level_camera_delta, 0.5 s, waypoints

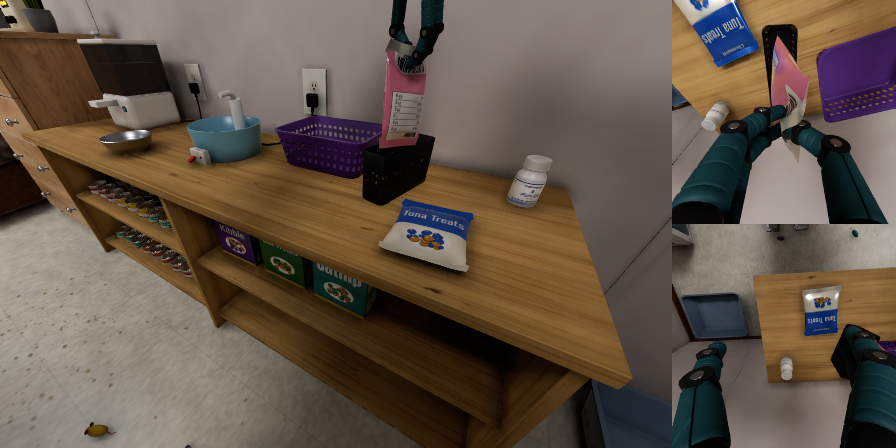R 263 -55 264, 0 100 0, -86 0 51, 126, tips 0 -75 146, 12 74 147, -12 74 147. L 137 10 548, 13 98 16, -64 -4 77, 0, tips 0 6 146, 12 -6 149, -12 -4 148. Camera 276, 0 56 83, 100 0 0

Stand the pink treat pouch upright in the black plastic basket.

R500500500 L493575506492501492500t500488495i500513494m500511495
